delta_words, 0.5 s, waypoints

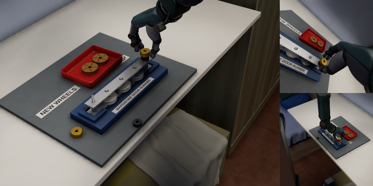R -4 545 810, -3 100 3, -72 -4 70, 32, tips 15 23 124, 24 70 125, 6 71 125. Base. Camera 639, -2 65 76, 100 3 0

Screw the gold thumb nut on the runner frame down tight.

R left 4 up 14 away 24 cw 2 open 1t500500500i500500500m500500500 B500500500
